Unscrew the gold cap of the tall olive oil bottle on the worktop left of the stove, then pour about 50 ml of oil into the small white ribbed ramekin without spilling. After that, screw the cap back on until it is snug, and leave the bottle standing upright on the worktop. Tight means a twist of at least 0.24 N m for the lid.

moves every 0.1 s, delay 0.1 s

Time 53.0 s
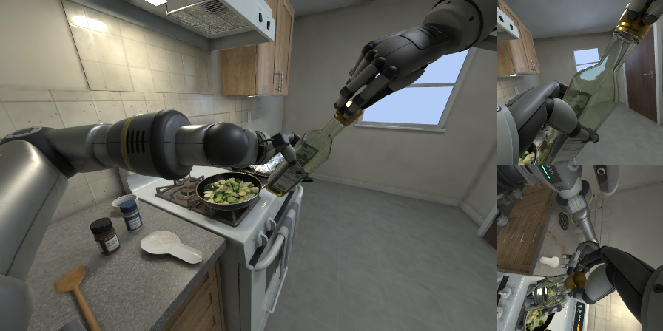C522 R540506321470578555411498454024t507521603i520556605m506559605r491536547l482535542e600499243 L530536341573567513469549419058t513498606i518424607m504429607r489425602l476426592e412524318 E528522

R500500500500501501500t517531487i497485495 Lr500504500
R500500500499502502500
R500500500499504503500t517531487 Lr500501500
R500500500498505503500 Lr500497500
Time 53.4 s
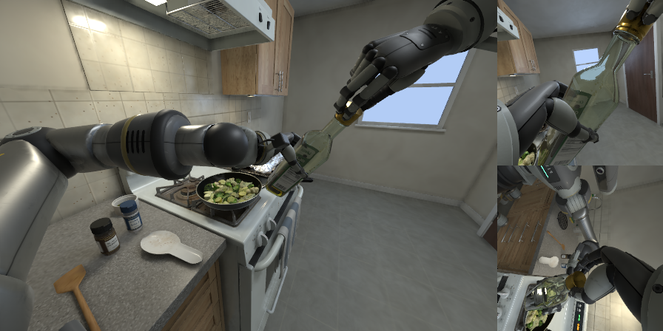C522 R540506321469578555410496456024t510521604i520556605m506559605r491536547l482535542e601499243 L530536341573567513469549419058t513498606i518424607m504429607r489427602l476426592e412524318 E528522

R500499500498505503500
Lm500515497r501500500
R500500500499503502500 Lr501506500
hold
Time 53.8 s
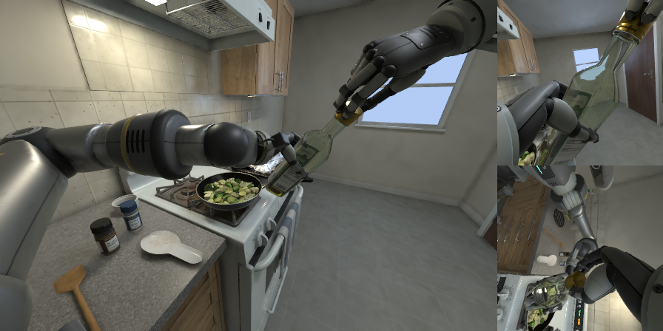C522 R540506321470578555409493460024t510521604i520556605m506559605r491536547l482535542e601499242 L530536341573567513469549418058t513498606i518424607m503429607r490426602l476426592e412524318 E528522

Lm500515496r499500500l501503501
Rt516532486 Lr499496500
Rt508530487m499483493
R500499500500500500500t497509497i500496499m500493498 Lt496467497r500501500l501501500
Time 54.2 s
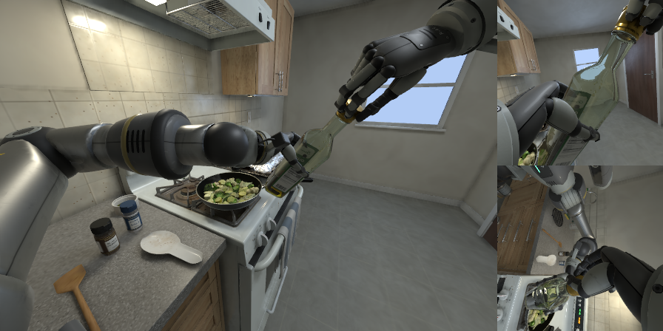C522 R539506321470578555408492461000t526546595i518546602m505548602r491536547l482535542e601500242 L530535342573567514470549418058t516497606i517423607m502429607r489424602l476427592e412524319 E528522

Rt494481508i501507502m500508503 Lt495468497i501510502r501505500
Rt493477509i502509503m501511504
Rt494478507i501508502 Lt494468497r500499500
Rt495484505i501505501m500506501
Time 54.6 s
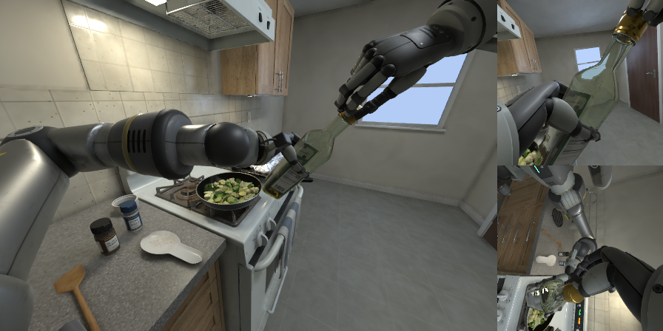C522 R539506321470578554409492460010t523533601i519554604m505557605r491536547l482535542e601499242 L530536342572567514471548417061t516497606i516418606m502430607r490428603l476428593e412524319 E528522

Rt496487503i500503500
R501501501t496484503i500505500m500505500 Lt492467497m502513497l501498500
Rt492478503i500509501m500508500r500498502l500499501 Lt491467497i503515502r500502500
Rt488473502i500512501m500510500r500498505l500498504
